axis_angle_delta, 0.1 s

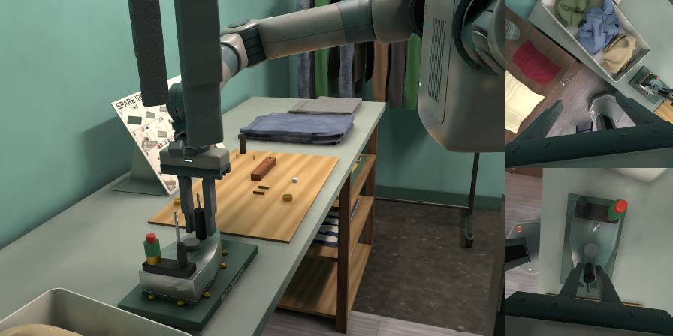R 553 -19 99, 0 0 -100, 96 -27 0, 34. L 443 480 470, 0 0 -100, 50 -86 0, 128. Base. Camera 338 870 565, 11 -93 -35, -99 -10 -4

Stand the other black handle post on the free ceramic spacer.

right position: -0.1 0.0 0.9
left position: 0.0 0.0 0.0
base: 0.0 0.0 0.0
